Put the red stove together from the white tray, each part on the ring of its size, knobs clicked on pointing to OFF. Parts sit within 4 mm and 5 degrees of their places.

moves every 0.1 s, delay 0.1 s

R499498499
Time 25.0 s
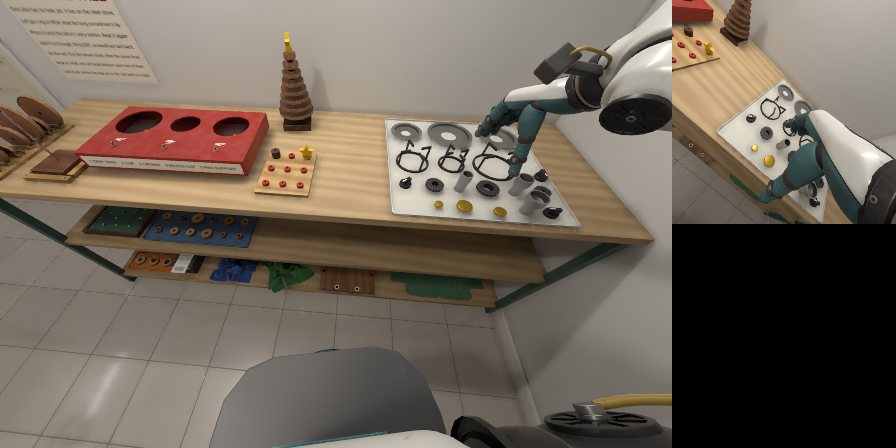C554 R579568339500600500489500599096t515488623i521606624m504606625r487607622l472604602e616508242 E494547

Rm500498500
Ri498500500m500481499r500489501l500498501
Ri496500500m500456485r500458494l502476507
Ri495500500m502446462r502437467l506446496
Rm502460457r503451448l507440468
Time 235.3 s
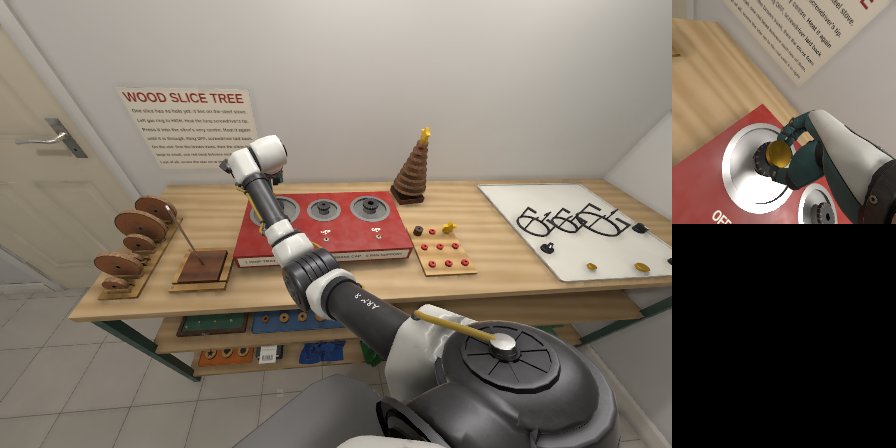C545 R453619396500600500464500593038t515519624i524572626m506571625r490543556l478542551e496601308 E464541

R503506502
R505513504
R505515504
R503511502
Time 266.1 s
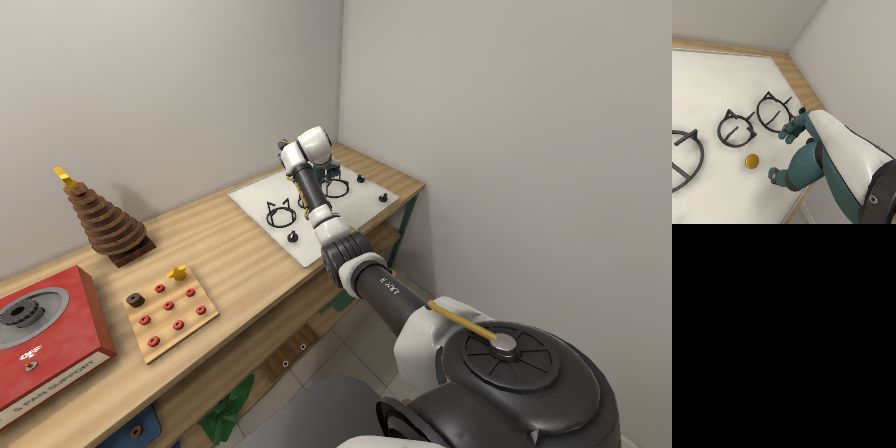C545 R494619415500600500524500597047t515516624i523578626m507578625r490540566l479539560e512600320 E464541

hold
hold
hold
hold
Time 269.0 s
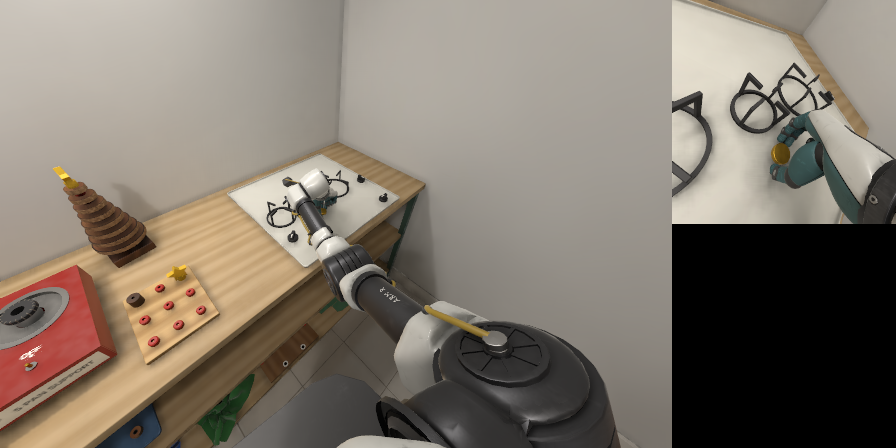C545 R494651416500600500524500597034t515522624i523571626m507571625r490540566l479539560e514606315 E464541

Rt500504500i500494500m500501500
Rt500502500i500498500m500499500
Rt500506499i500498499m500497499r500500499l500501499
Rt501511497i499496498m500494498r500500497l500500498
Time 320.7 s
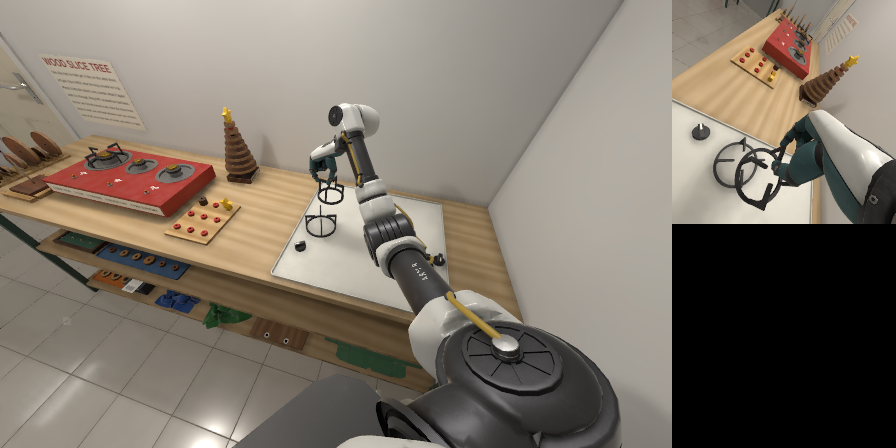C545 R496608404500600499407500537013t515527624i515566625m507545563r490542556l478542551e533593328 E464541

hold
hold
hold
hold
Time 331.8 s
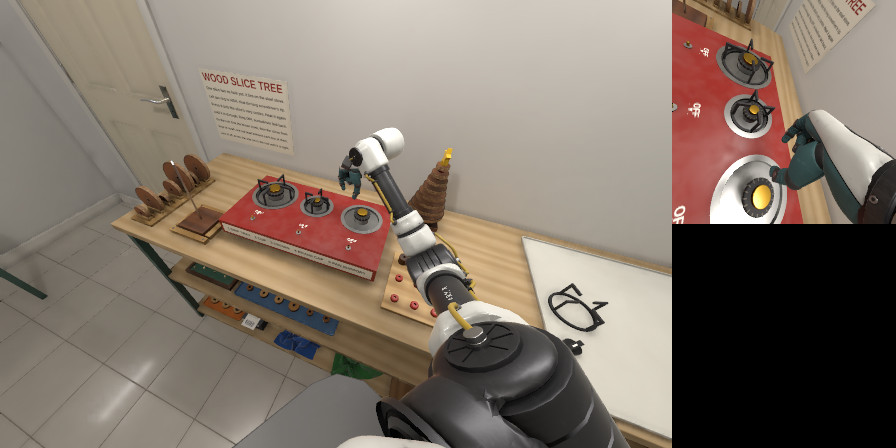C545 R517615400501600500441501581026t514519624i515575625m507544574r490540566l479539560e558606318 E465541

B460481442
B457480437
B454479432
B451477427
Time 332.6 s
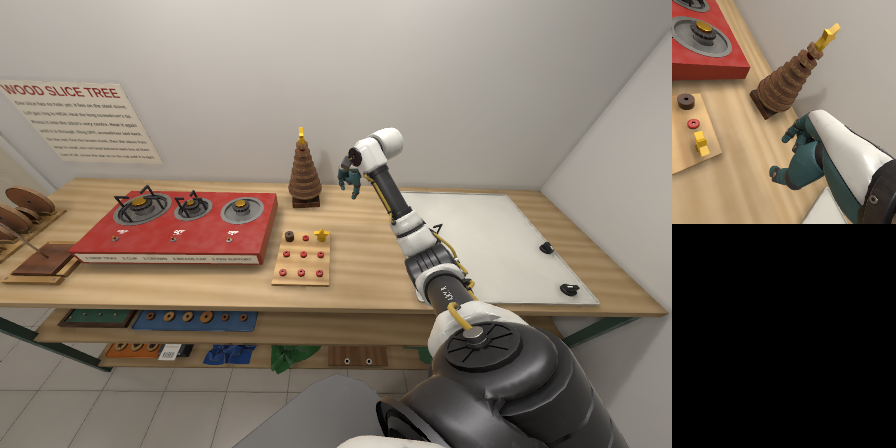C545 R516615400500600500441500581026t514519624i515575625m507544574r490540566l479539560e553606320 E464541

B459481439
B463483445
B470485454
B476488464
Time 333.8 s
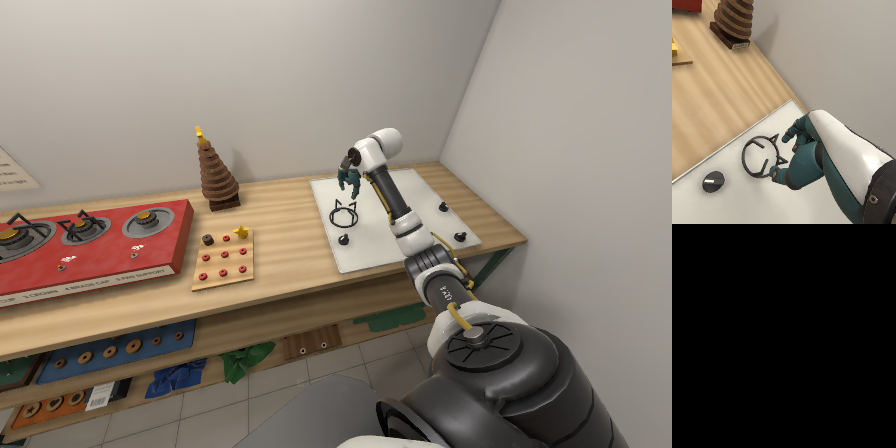C545 R516615400500600500441501581026t514519624i515575625m507544574r490540566l479539560e559606317 E464541

hold
hold
hold
R496498509t500497500i500503500
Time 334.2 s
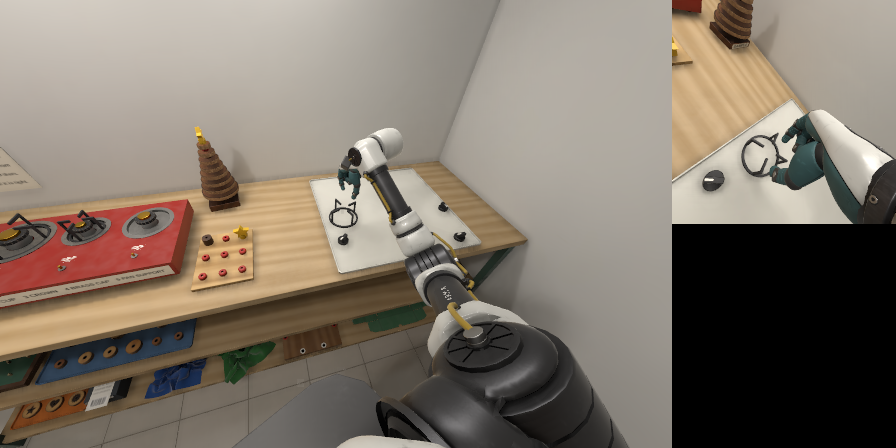C545 R516615400500600500441500581026t514519624i515575625m507544574r490540566l479539560e558606318 E464541

R491498519
R485498530
R482498535
R483498535501499500500t501499500
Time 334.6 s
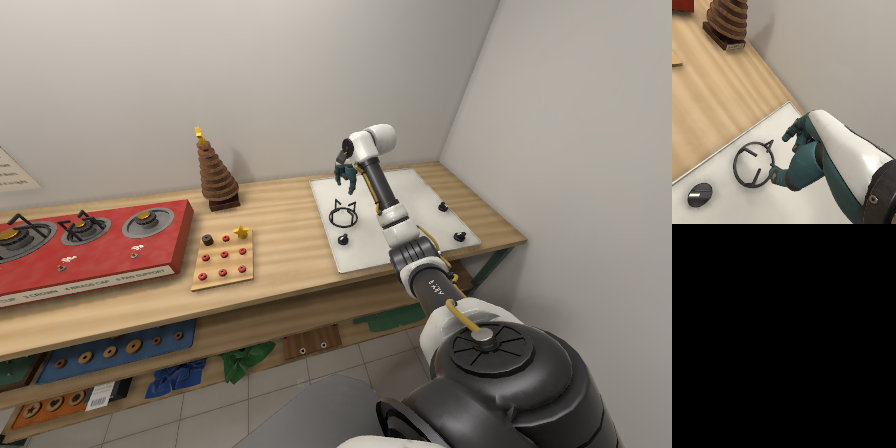C545 R514616407500600499441501581030t514516624i515578625m507544574r490540566l479539560e549604321 E464541

R486498529
R492498517
hold
hold
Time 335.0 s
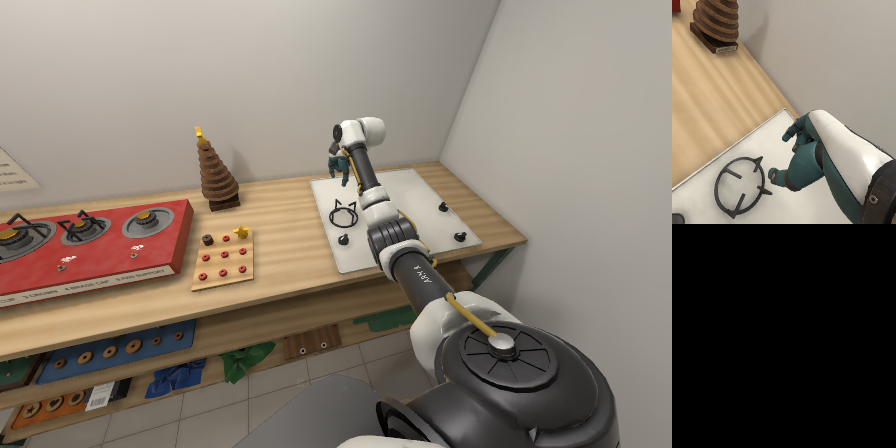C545 R508616419500600500440500580031t515515624i515578625m507544574r490540566l479539560e537595327 E464541

R500497498
hold
R500506498
R502522497
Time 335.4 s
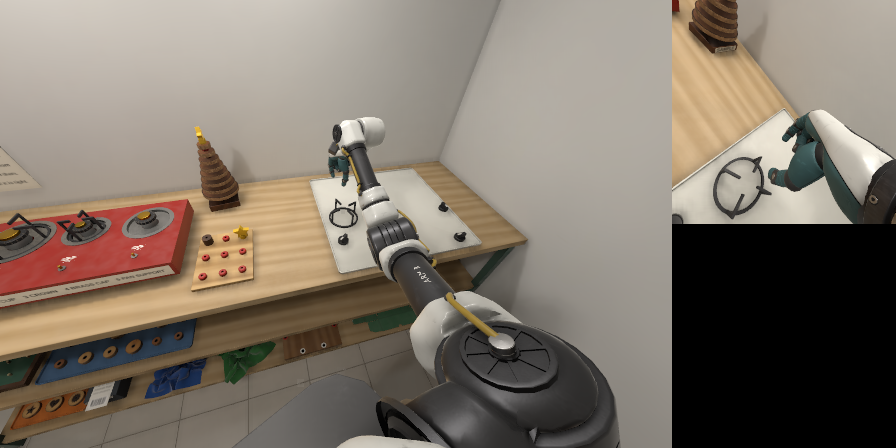C545 R508615419500600500441500580031t515515624i515578625m507544574r490540566l479539560e536595327 E464541

R503537496500501500500
R504546496
R503544497
R502537497
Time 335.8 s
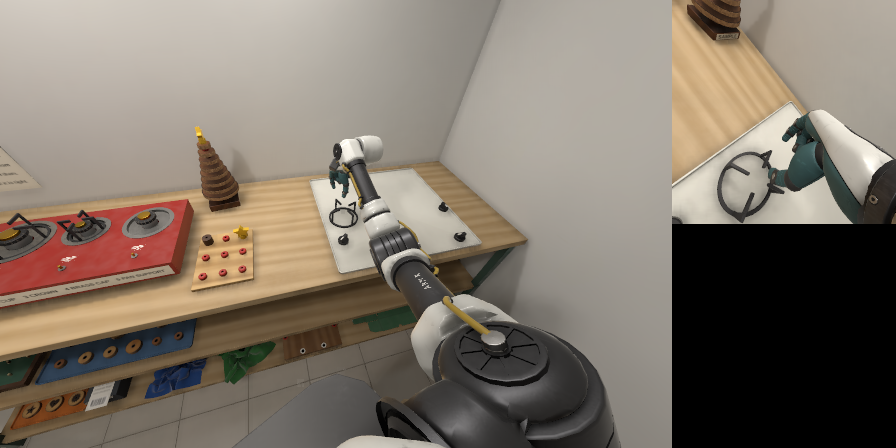C545 R509630418500600500441500581031t515515624i515578625m507544574r490540566l479539560e538600324 E464541

R500526498
R500517498
R500509499
R500503498
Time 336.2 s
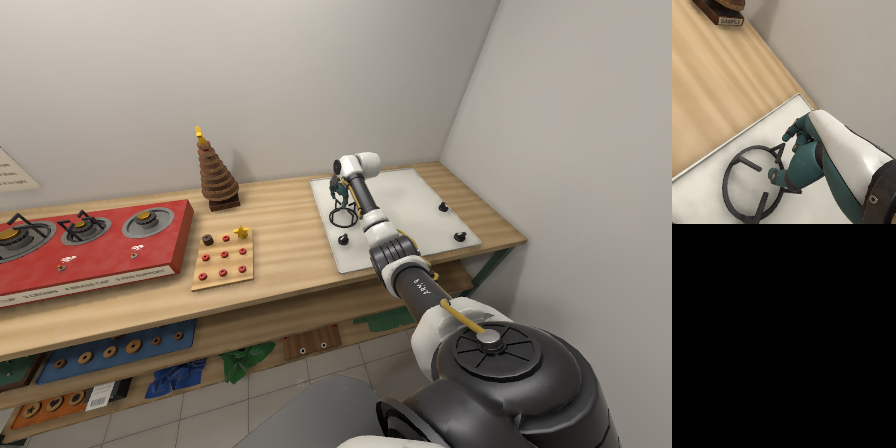C545 R510640418500600500441500581031t515515624i515578625m507544574r490540566l479539560e539604322 E464541

hold
R499498498
hold
Rt500505500i500495500
hold
Rt500505500i500495500
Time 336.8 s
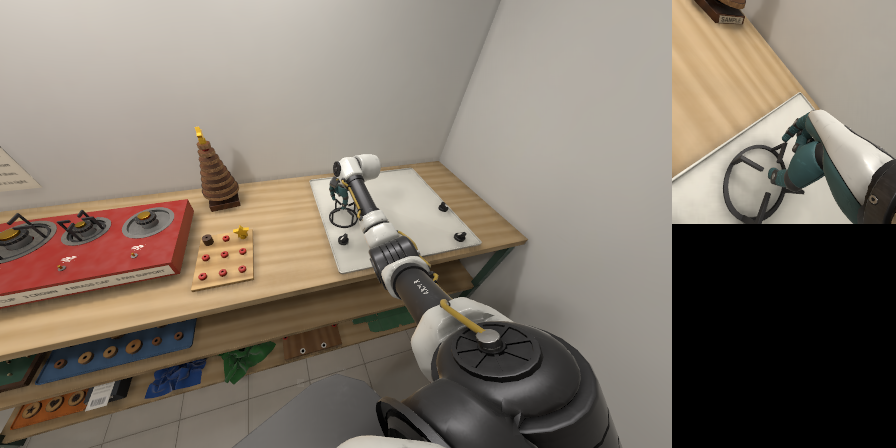C545 R510641418500600500441500581031t515515624i515578625m507544574r490540566l479539560e539604321 E464541

Rt500505500i500495500
hold
Rt500504500i500501500
Rt499505500
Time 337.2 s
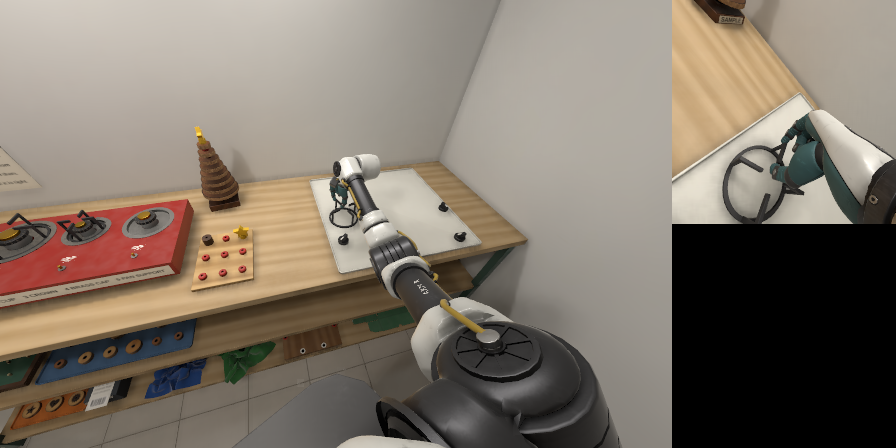C545 R510641418500600500441500581021t515522625i515572625m507544574r490540566l479539560e539604321 E464541

Rt500508498i501491498m500500499r500500499l500500499
Rt501516496i502481496m500500497r500500497l500500497
R500498499t502523493i503474493l501500497
Ri503476493m500500497r500500497
Rt502524493i504476493m500500497r500500497l501501497
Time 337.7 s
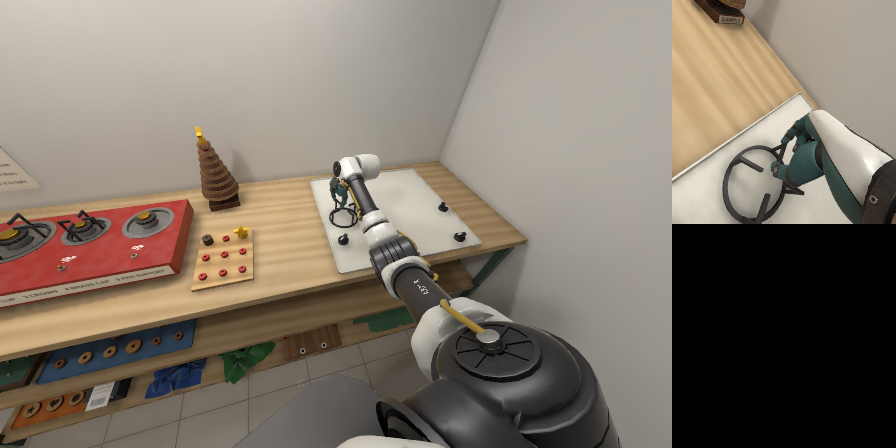C545 R510641418500600500441500581017t515525624i515570625m507544572r490540563l479539557e539604321 E464541

R500497498t502524492m500500497
R500493498m500500497r500500497l500500498
R500486498m500500497r499500497l500500498
R500472499
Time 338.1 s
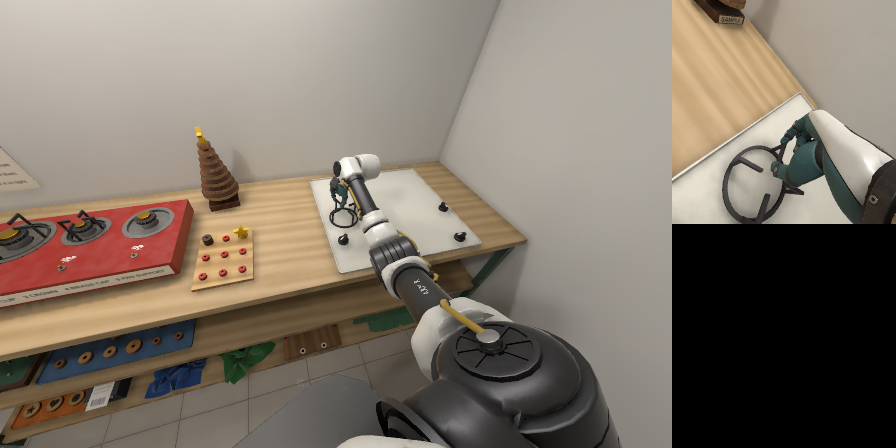C545 R510641418500600500441500581017t515525624i516570625m507544568r491540560l479540554e539604321 E464541

R499459499m500500497r500501498l500501498
R496447497500497500500
R492442495500493500500
R484446491500488500500m500501498r499501499l500501499
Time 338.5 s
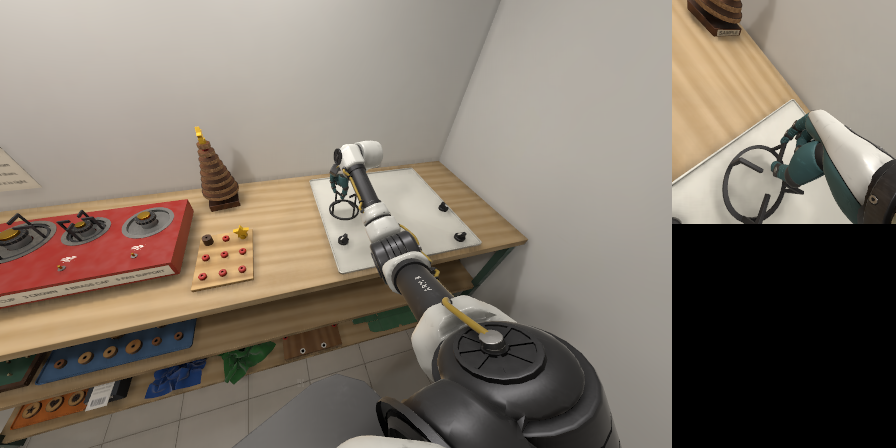C545 R509628418500600500441500580017t515525624i516570625m507544564r490541558l479540552e539601323 E464541

R476454486500484500500
R467466482499481500500
R462476479499479500500r500501499
R459486478500479500500
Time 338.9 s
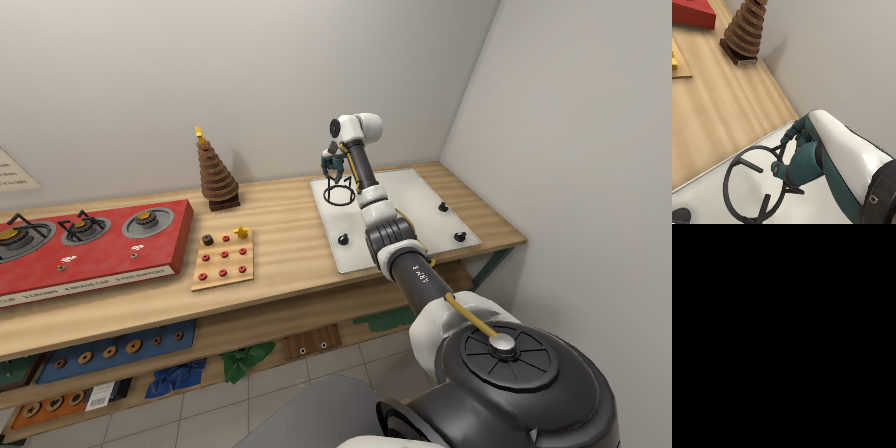C545 R501611414500600501427500568017t515525624i516570625m507545562r490542557l478541551e534595327 E464541

R459492478500479500500
R459495478500479500500
R459497478500479500500
R458498477500479500500
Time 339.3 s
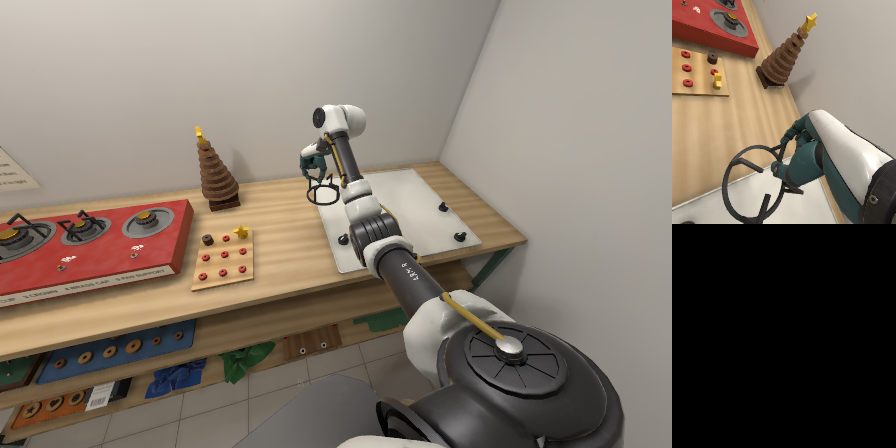C545 R486608406500600500411500545017t515525624i516570625m507545562r490542556l478541551e526592327 E464541

R456498476500480500500
R454497475499481500500
R455497476500483500500
R463497480500487500500
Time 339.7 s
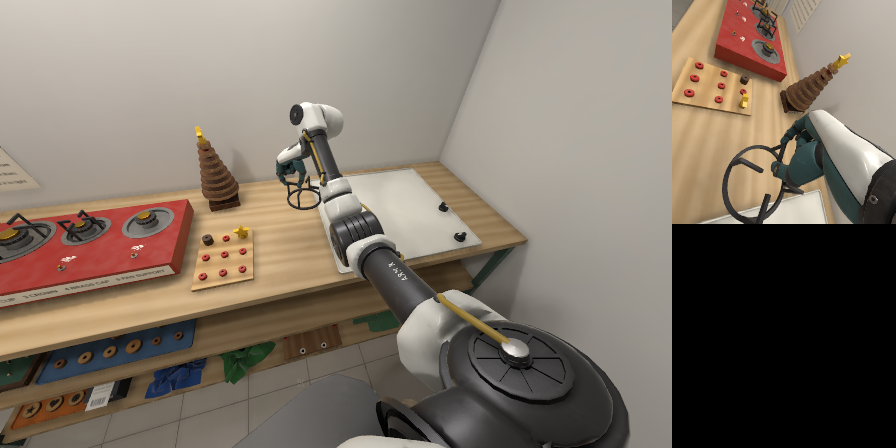C545 R472608399500600500403500523017t515525624i516570625m507545562r490542556l478541551e515590325 E464541

R473498484500491500500
R486498491
hold
R499497498
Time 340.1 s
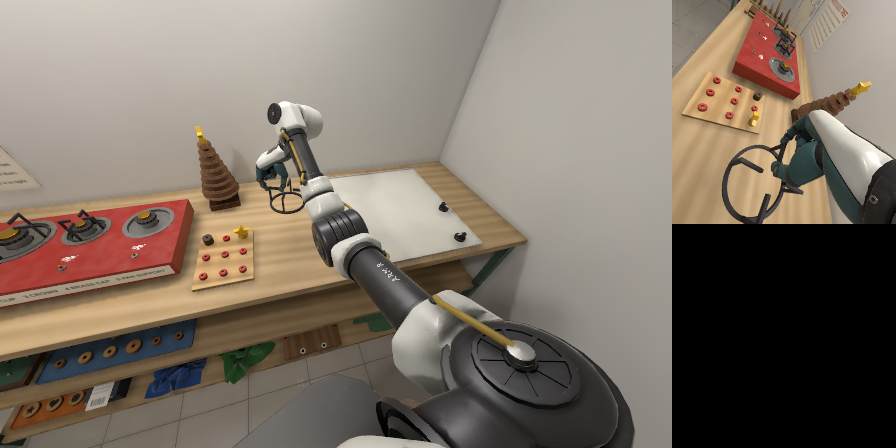C545 R459608392500600500400500506017t515525624i516570625m507545562r490542556l478541551e508588324 E464541

Rt503524493
hold
B502501502
B507505508
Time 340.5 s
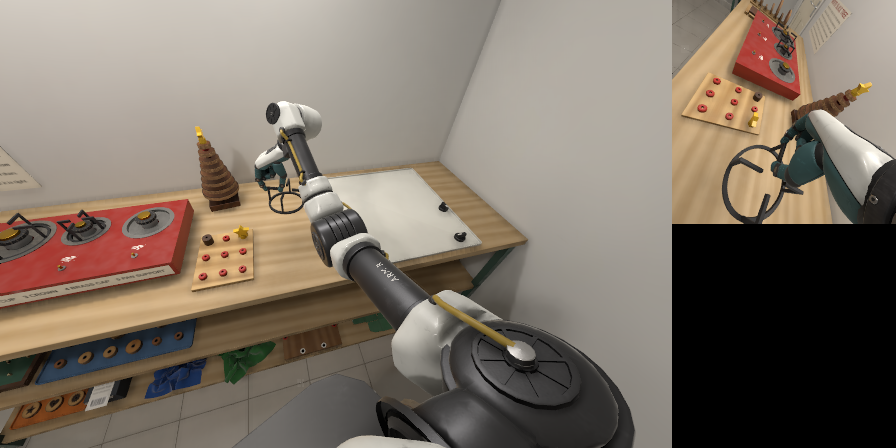C545 R458608392500600500400500506018t515525624i516570625m507545562r490542556l478541551e508588323 E464541

B515510517
B524516526
B531520533
B536525539
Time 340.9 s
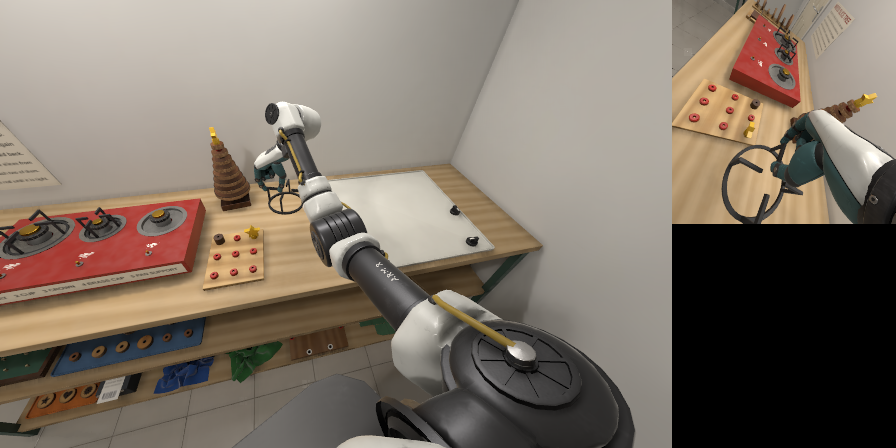C545 R457608392499600500400499506018t516525624i516570625m507545562r490542556l478541551e505588324 E464541

B540528545
B543529547
B544530549
B543530548
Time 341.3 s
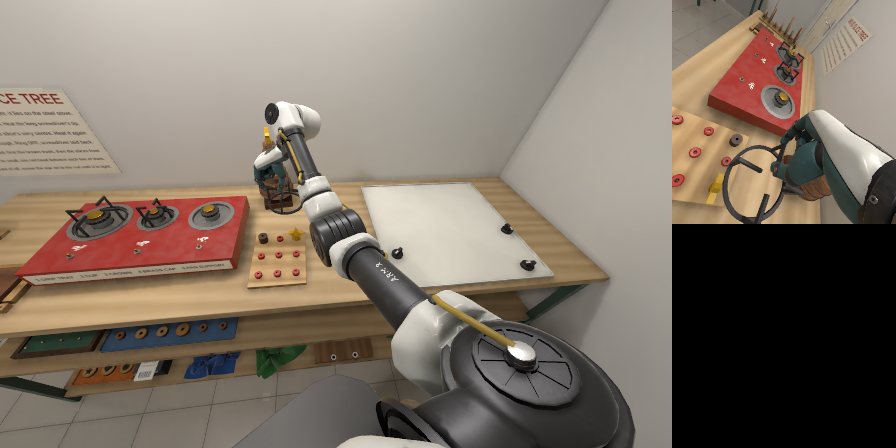C545 R458608391500600500400500506018t516525624i516570625m507545562r490542556l478541551e503588324 E464541

R501498498 B540528546
B537525541
B532522535
B525517527
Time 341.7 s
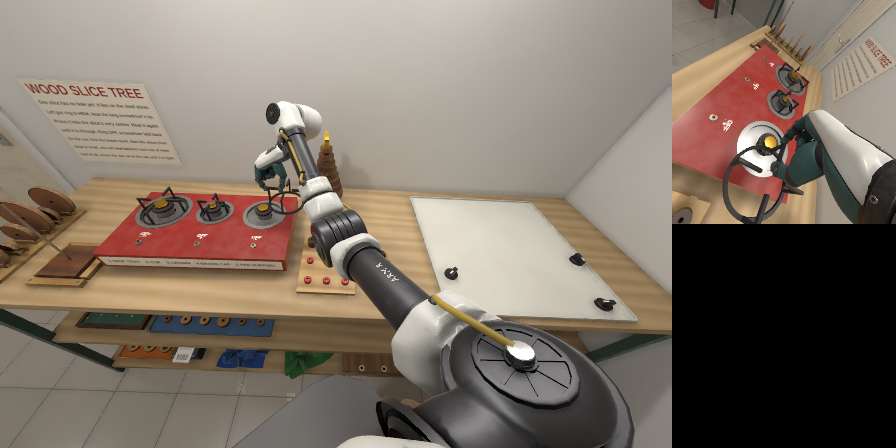C545 R459608391500600500400500506018t516525624i516570625m507545562r490542556l478541551e509588323 E464541

B517511519
B509505510
hold
hold
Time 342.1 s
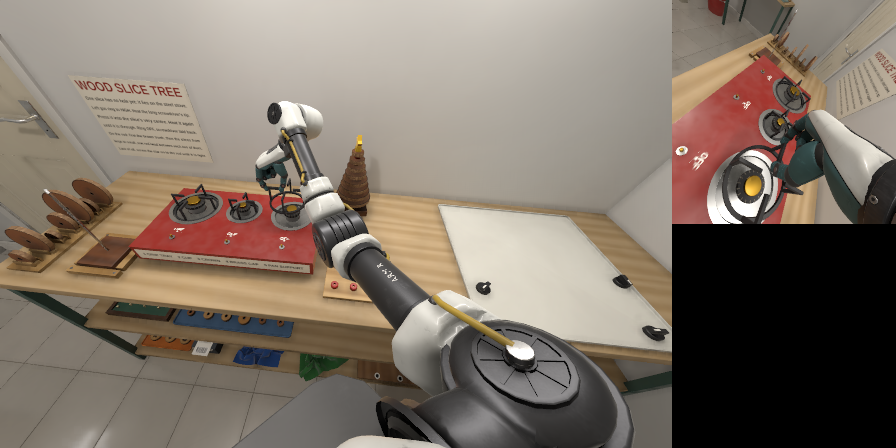C545 R459608391500600500400500506018t516525624i516570625m507545562r490542556l478541551e510588323 E465541

hold
hold
hold
hold
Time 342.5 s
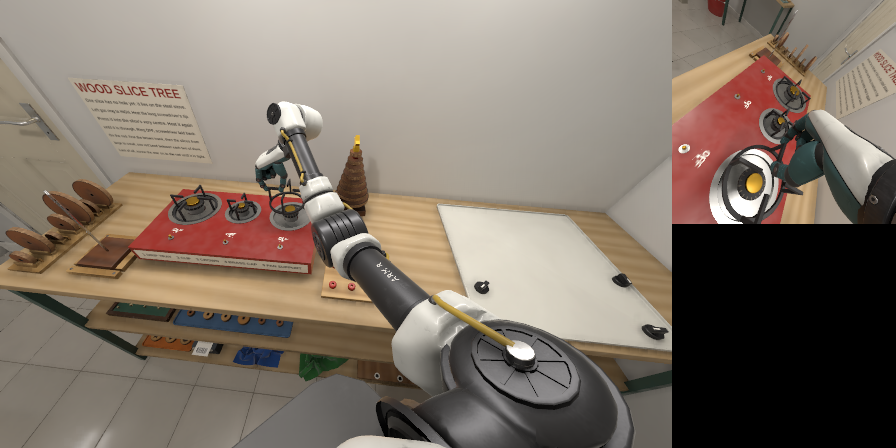C545 R458608392500600500400500506018t516525624i516570625m507545562r490542556l478541551e507588324 E464541

hold
hold
hold
hold
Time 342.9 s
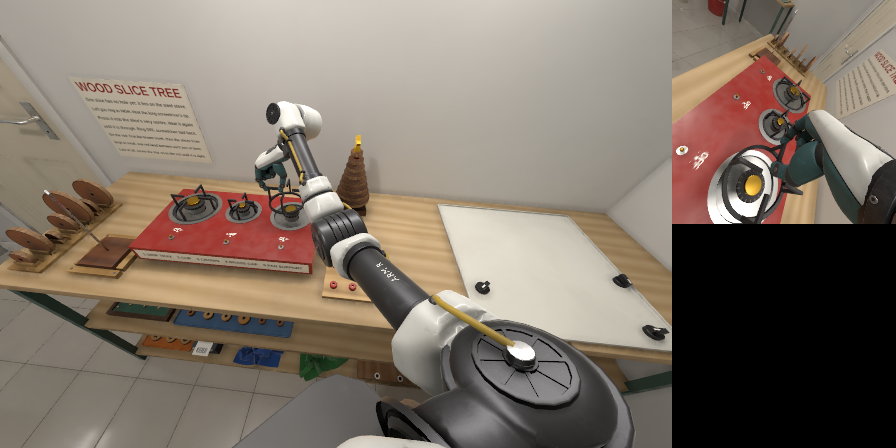C545 R458608392500600500400500506018t516525624i516570625m507545562r490542556l478541551e508588323 E464541

hold
R500503499
R501509500500500499500
R502516501
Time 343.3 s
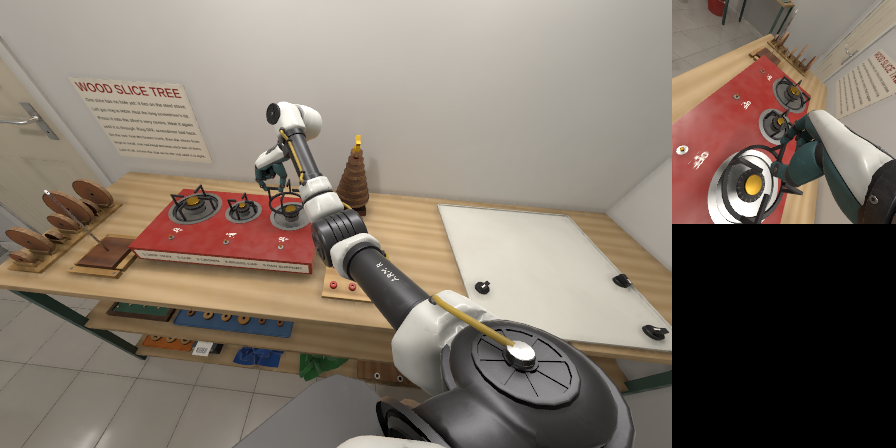C545 R458608392500600500400500506018t516525624i516570625m507545562r490542556l478541551e508588323 E464541

R503518502500501498500
R503519501
R502519501
R502516500500500499500
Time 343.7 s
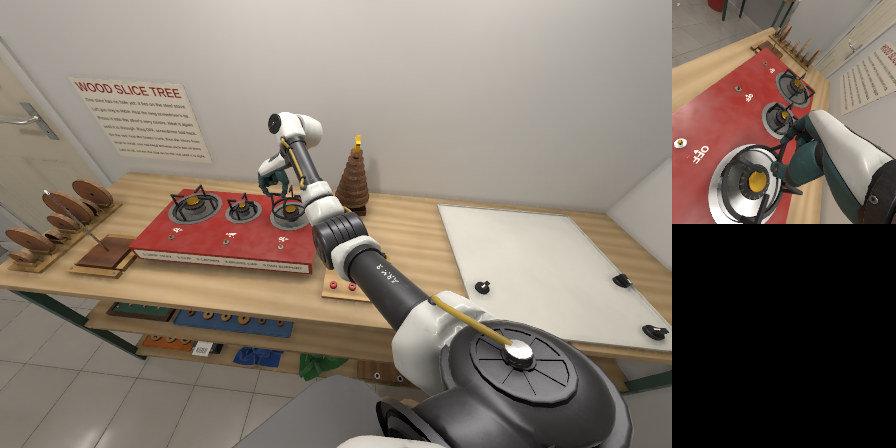C545 R459616393501600500400501507018t516525624i516570625m507545562r490542556l478541551e508590323 E464541

R502511501
hold
R500500499501501499500
hold
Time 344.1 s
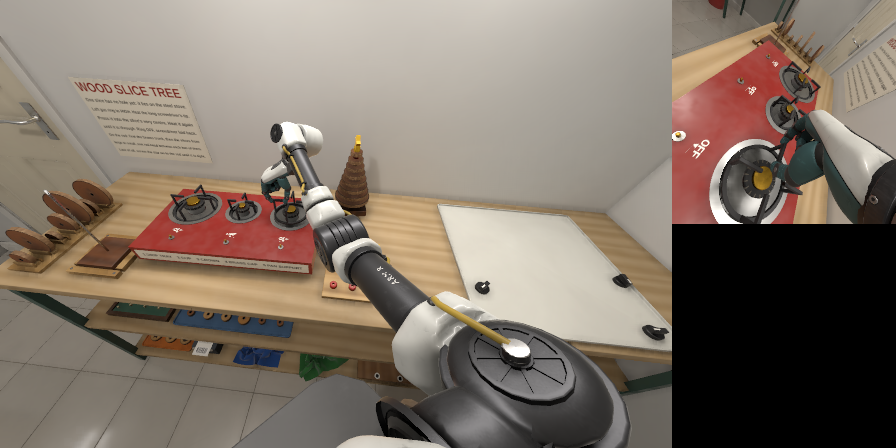C545 R460621394502600499400502507018t516525624i516570625m507545562r490542556l478541551e509591322 E464541

hold
hold
R500501499
R500505499
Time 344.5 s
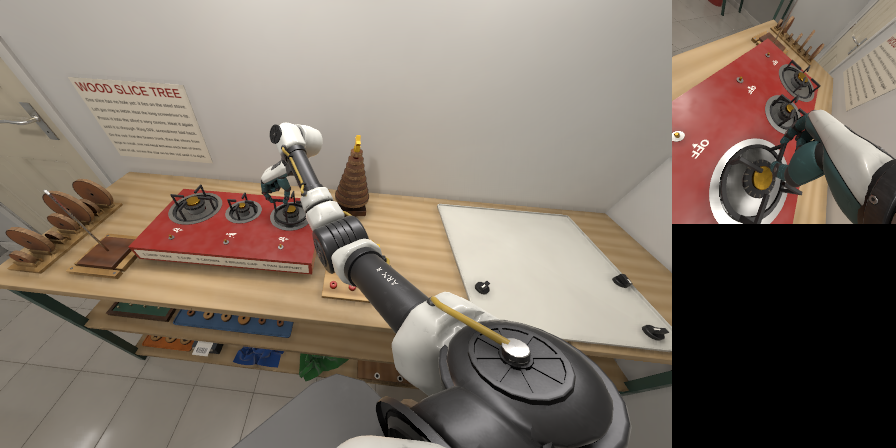C545 R460621394503600500400503508018t516525624i516570625m507545562r490542556l478541551e509591322 E464541

R500507498
R500506498
R500504498
R501502498
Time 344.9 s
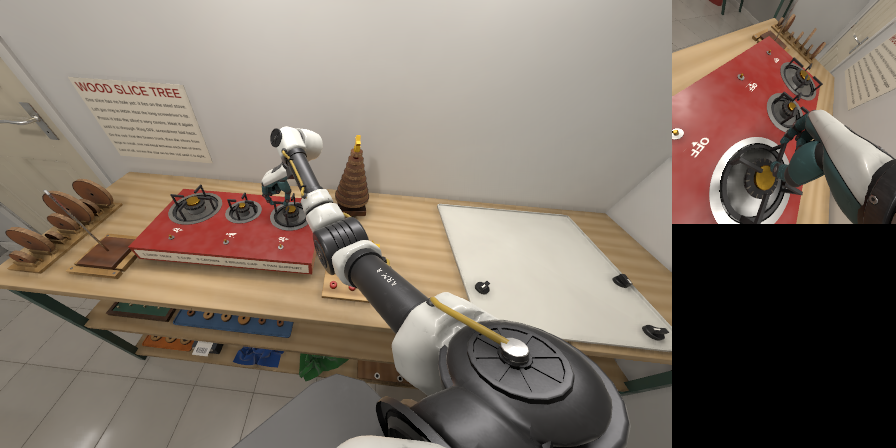C545 R460624394503600500400503508018t516525624i516570625m507545562r490542556l478541551e509592322 E464541

hold
hold
hold
R500498499t503518495i502482495
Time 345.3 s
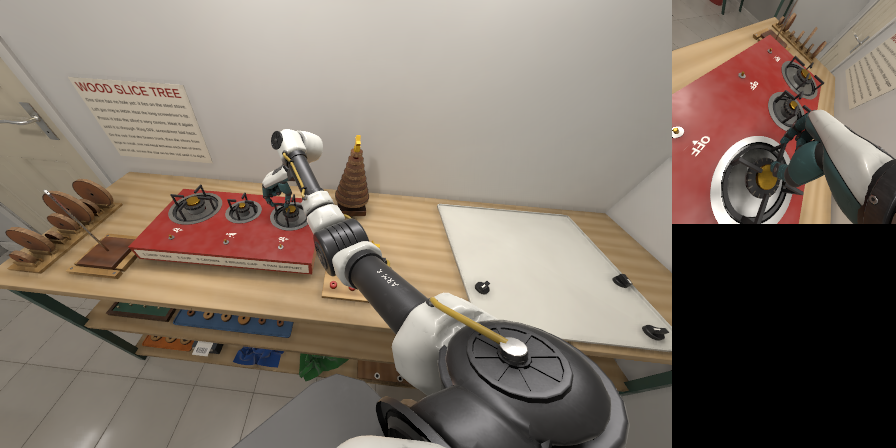C545 R460626394503600500400503508018t516525624i516570625m507545562r490542556l478541551e509593322 E464541

Rt501506499i500494499
Rt500499500i500501500
Rt499497500i500503500
Rt499496500i500505500
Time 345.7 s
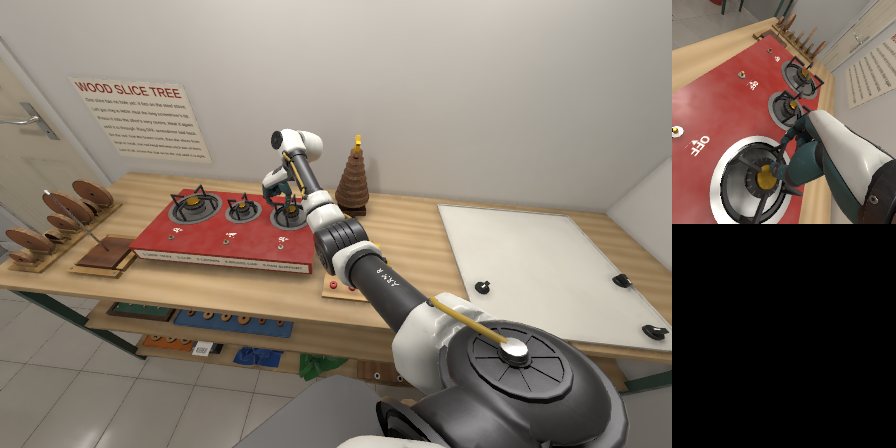C545 R460626394503600500400503508020t516523625i515571625m507545562r490542556l478541551e509592322 E464541

Rt499491500i500509500m500499505r500500503l500500503
Rt499493500i500505500m500499506r500499504l500499503
Rm499500507r500500505l501498506
R500497498t500499500m499500506r500500504
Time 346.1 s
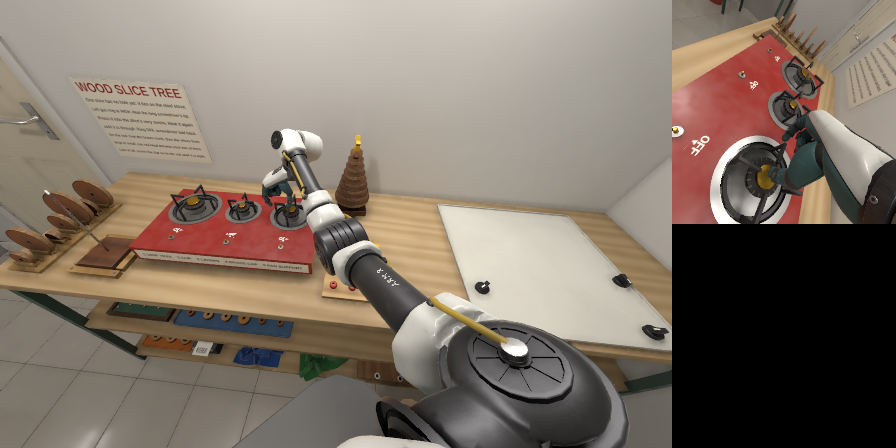C545 R460626394503600500400503508031t515516625i515579625m507544567r490542559l478541553e509592322 E464541

R500491498m500500505r500500503l500500503
R500485498r500500502l500500502
R500477498t500501500m500500502r500500502
R500476498
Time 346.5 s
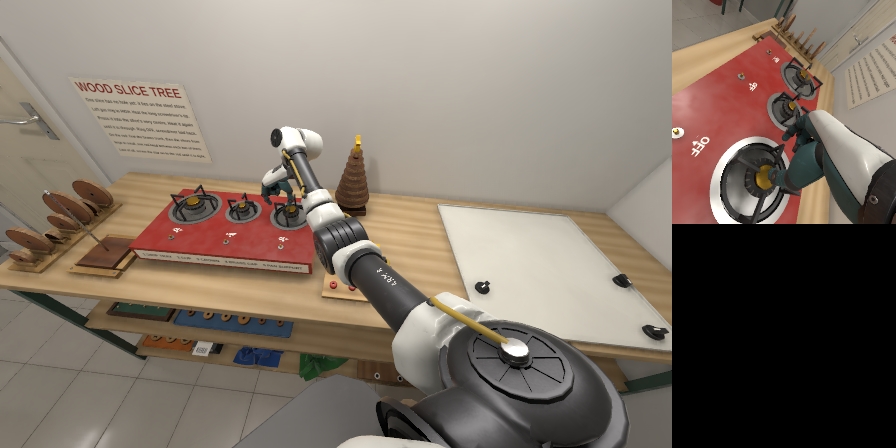C545 R460624394503600500400503508032t515515625i515579625m506544573r490542563l478540558e509592322 E464541

R500481498r500499501l500500501
Rr500499501
hold
Rr500499501
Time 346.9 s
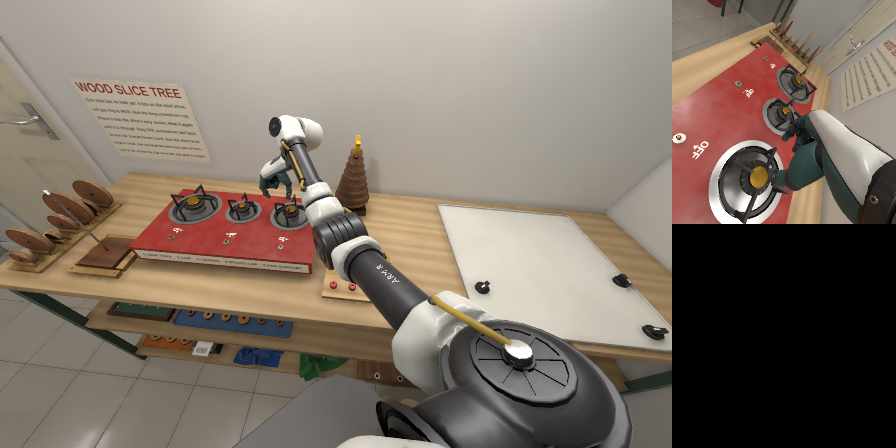C545 R460617394503600500400503508031t515515625i515579625m506544574r490541565l478539559e508590323 E464541

hold
Rt500499500i500501500m500500501
Rt500493501i501508502m500500512
Rt500484501i504518501m499510532
Rt500477499i505520499m499539546
Rt500480497i507518497m501559536
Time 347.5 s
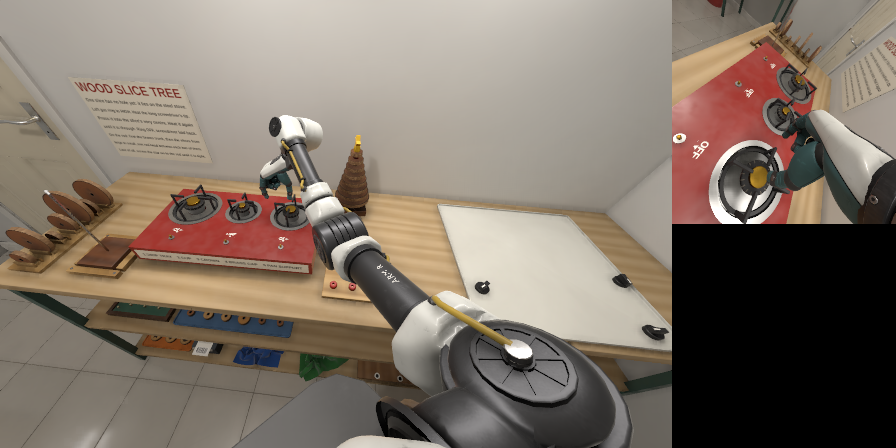C545 R460617394503600500400503508044t515507626i517588627m506544590r490540566l478539559e508590323 E464541

Rm501545517
Rm501527502
hold
hold
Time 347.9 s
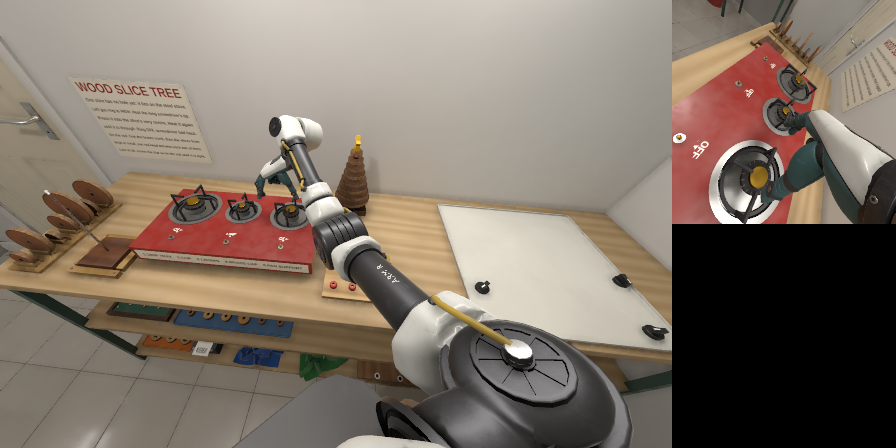C545 R460617394503600500400503508096t515488623i524606624m506601626r490540566l478539559e508590323 E464541

hold
R502489498500501500500t500517501i500488501m500488499
R507481498500504500500
R523481496501509501500t500514501i500487500m500489500
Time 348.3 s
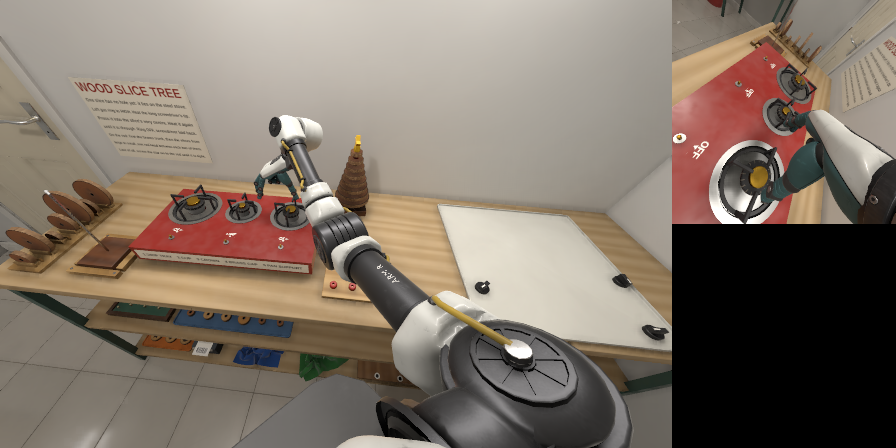C545 R460616394503600500400503508096t515492624i524602625m506603626r490540566l478539559e508589323 E464541

R538489494500513501500t500513500i500489500m500488500
R547498493500517501500t500514500i500487500m500488500
R545501494500518501500t500513500i500488500m500488500
R543504493500518500500t500510500i500488500m500488500
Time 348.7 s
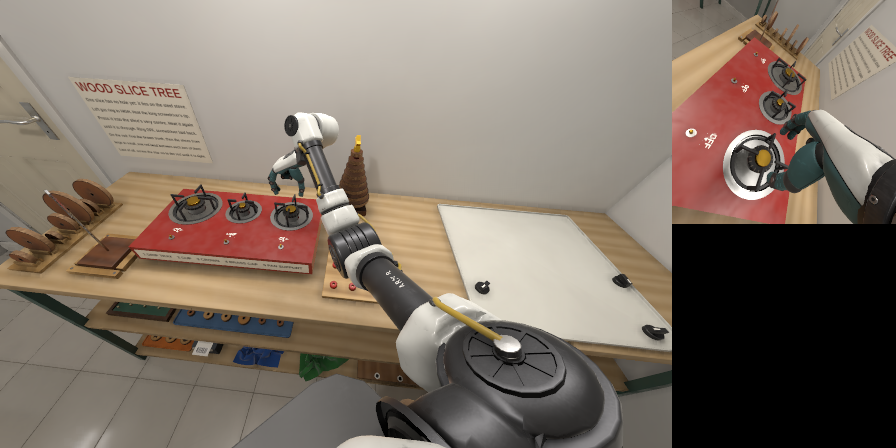C545 R472612393502600500403501523058t515512624i524585625m506586625r490540566l478539559e518598322 E464541

R542503493500518500500t500509500i500488500m500488500
R544503493500518500500t500504500i500493500
R545503493500518501500t500505499m500498499r500500499
R545503494500516501500t500502500i500497500m500496500r500500501
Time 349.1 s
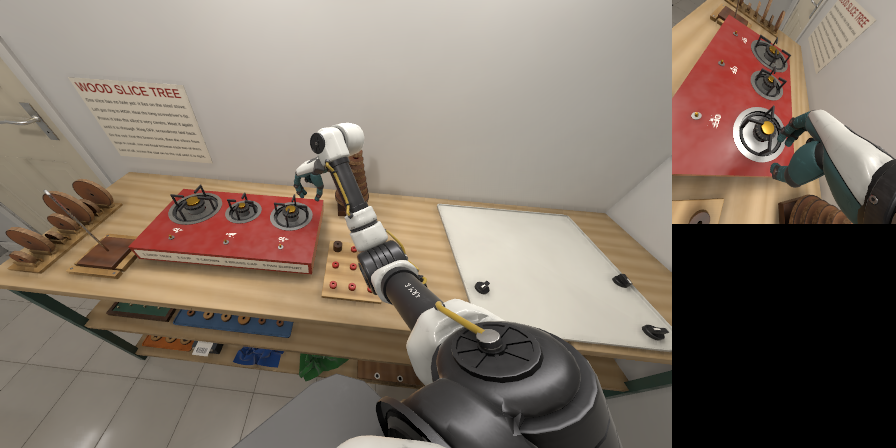C545 R488614391501600500411501546033t515523624i524570625m506572625r490540566l478539559e535607319 E464541

R540503494500512501500t500505499i500496499m500497499r500500499
R526501496500507500500t501513497i499492498m500492498r500500497l501500498
R511500497t500502500i500499500m500499500r500501500l501500500
Rt501507499i500496500m500497500r500500499l501500499
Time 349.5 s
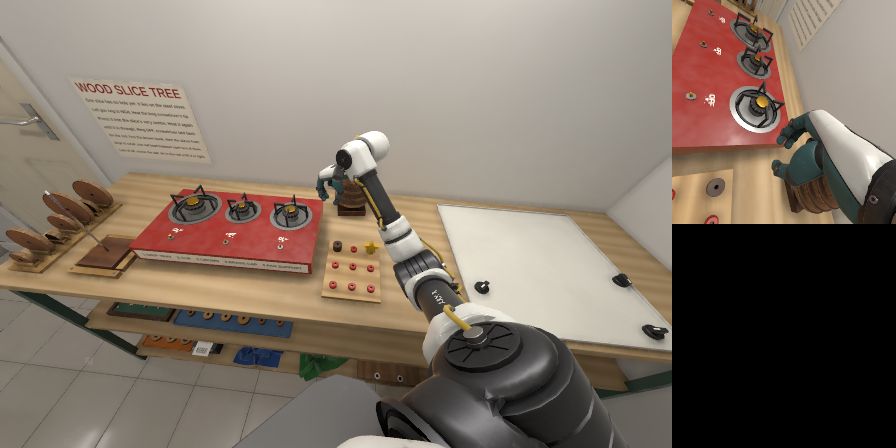C545 R503615389500600500420500560021t515530623i523565624m506567624r490540565l478539559e554609316 E464541

Rt499493502i501503501m500502502r500500502l500500501
hold
B500499498
B498496493
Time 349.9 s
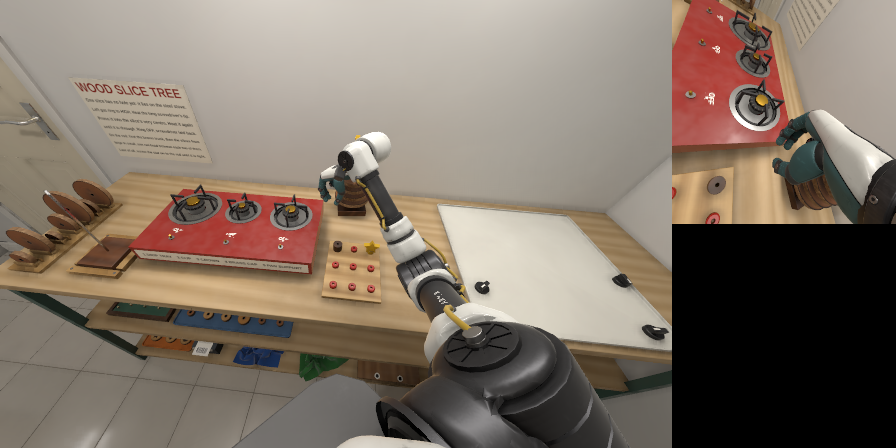C545 R504616389500600500421500561023t515529624i524566625m506567625r490540566l479539559e555609316 E464541

B495491486
B493485478
B491481470
B488476463
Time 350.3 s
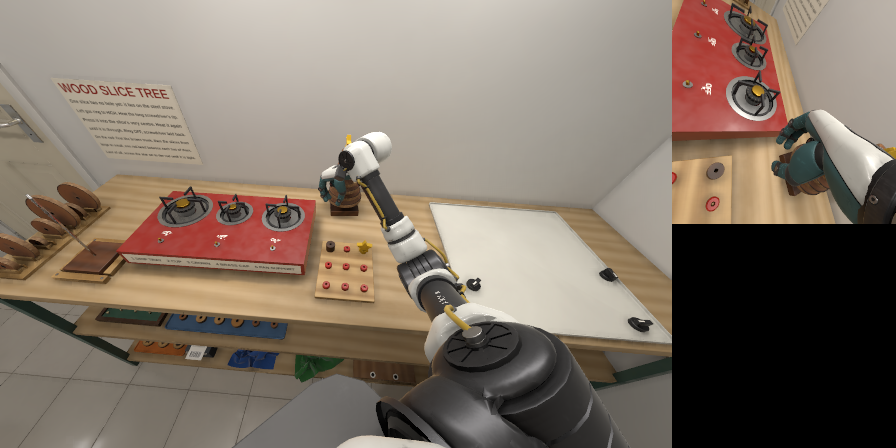C545 R504616389500600500421500561026t514527625i524567625m506567626r490540566l479539559e558609316 E464541

B485472456
B483469450
B482466444
B480463440
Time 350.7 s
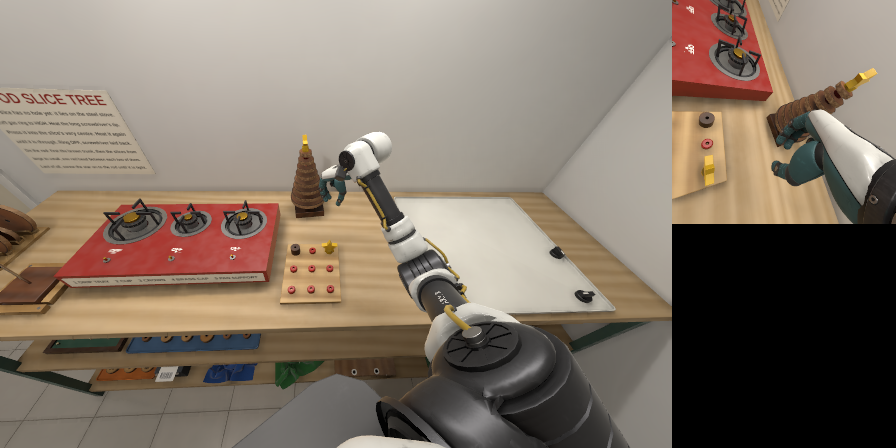C545 R504616389500600500421500561026t514527625i524567625m506567626r490540566l479539559e556609316 E464541

B479460437
B477458433
B476457431
B476457429
